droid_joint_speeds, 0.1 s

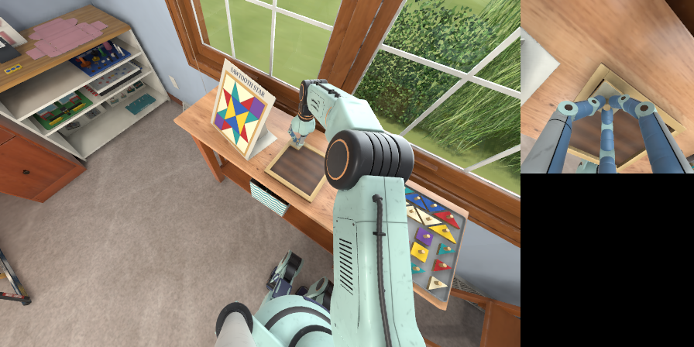R joints -36 56 52 -8 63 123, 513 397 55, 0 -1 -100, 12 -99 1, 7, tips 0 -12 147, 10 6 146, -10 6 146. Torso joints 150. Base. Camera 32 247 689, 35 27 -90, 60 -80 0

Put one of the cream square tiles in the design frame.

[0.01, 0.04, -0.05, 0.00, 0.01, -0.05, 1.00, 0.000, 0.000, 0.000, 0.000, 0.000, 0.000, 0.000, 0.000, 0.000, 0.000, 0.000, 0.000, 0.00]
